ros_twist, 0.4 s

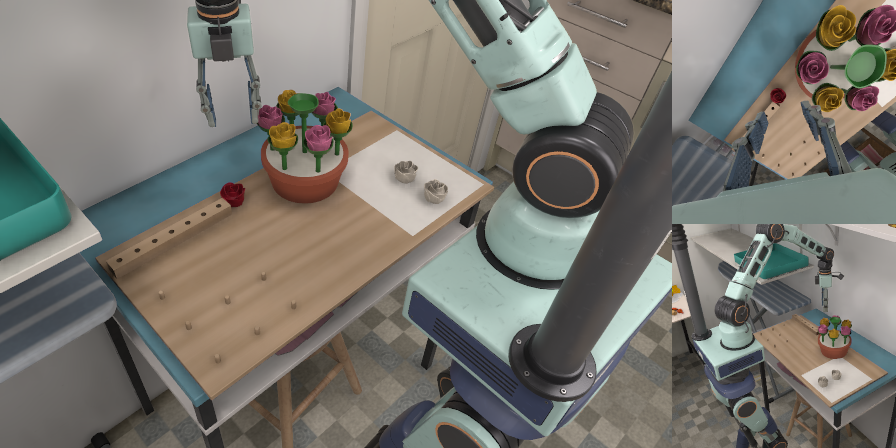R 582 86 1001, 0 -2 -100, -55 -84 2, 61. Base. Camera -146 531 1586, 50 -49 -72, -67 -74 3

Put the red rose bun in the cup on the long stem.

twist: {linear: {x: 0.009, y: 0.036, z: -0.153}, angular: {x: 0.00, y: 0.00, z: -0.29}}
gripper: {position: 0.061}
cmd_vel: {linear: {x: 0.000, y: 0.000}, angular: {z: 0.000}}
